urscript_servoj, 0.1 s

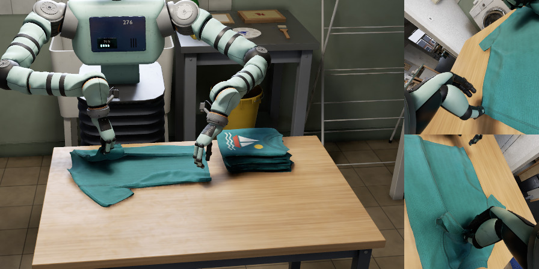R joints 71 37 -65 98 94 -100 77, 463 -51 67, -37 -19 -91, 81 41 -42, 0, tips 13 34 103, 17 46 104, 3 46 104. L joints 50 60 -46 92 88 -60 14, 564 243 63, 0 1 -100, -78 62 0, 31, tips 13 -17 104, 18 -61 105, 3 -61 105. Torso joints 239. Base. Camera 2079 33 941, -88 12 -46, 12 99 2
servoj([1.2366, 0.6406, -1.1261, 1.7131, 1.6411, -1.7478, 1.3364]) # right
rq_move(255) # right
set_thumb([0.013, 0.034, 0.103]) # right
set_index([0.017, 0.046, 0.104]) # right
set_middle([0.003, 0.046, 0.104]) # right
servoj([0.8737, 1.0483, -0.7942, 1.6079, 1.5410, -1.0407, 0.2358]) # left
rq_move(157) # left
set_thumb([0.013, -0.017, 0.104]) # left
set_index([0.018, -0.061, 0.105]) # left
set_middle([0.003, -0.061, 0.105]) # left
set_torso([0.239])
set_base([0.000, 0.000, 0.0000])

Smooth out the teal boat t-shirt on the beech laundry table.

servoj([1.2293, 0.6282, -1.1176, 1.6483, 1.5924, -1.7151, 1.3440]) # right
set_thumb([0.014, 0.044, 0.098]) # right
set_index([0.017, 0.037, 0.101]) # right
set_middle([0.003, 0.043, 0.103]) # right
rq_move(156) # left
set_middle([0.003, -0.062, 0.105]) # left
set_base([0.000, 0.000, -0.0001])
